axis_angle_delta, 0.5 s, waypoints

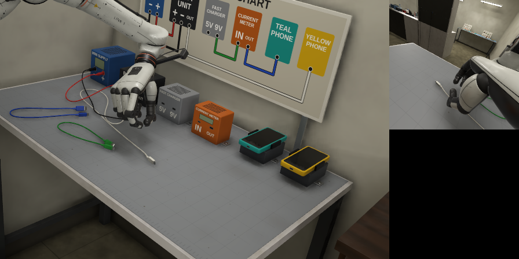R 637 -68 71, 5 -38 -93, -81 -56 19, 6, tips 24 46 155, 25 87 157, 9 61 105, -14 57 94, -30 56 84. Base. Camera 170 -1178 674, 45 78 -44, 89 -43 14

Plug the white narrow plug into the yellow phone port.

position: -1.4 -4.7 -4.0; rotation: -0.89 0.23 -0.40 18.0; gripper: 0.6; thumb: 0.0 0.0 0.0; index: 0.0 0.0 0.0; middle: 0.0 0.0 0.0; ring: 0.0 0.1 -0.1; little: 0.0 0.0 0.0
base: 0.0 0.0 0.0
